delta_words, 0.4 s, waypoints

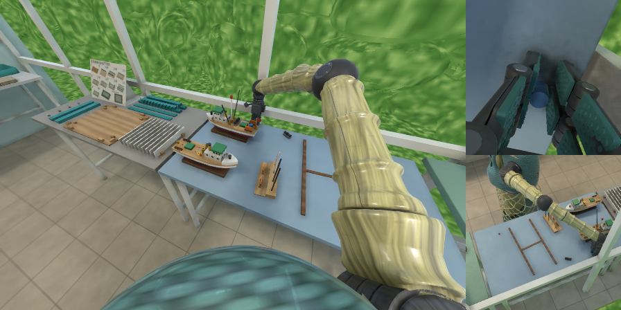R 152 583 894, 0 100 0, 40 0 92, 18. Base. Camera 1408, 0 71 71, 100 0 0

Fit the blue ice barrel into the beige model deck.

R up 54 near 6 close 17 B500500500
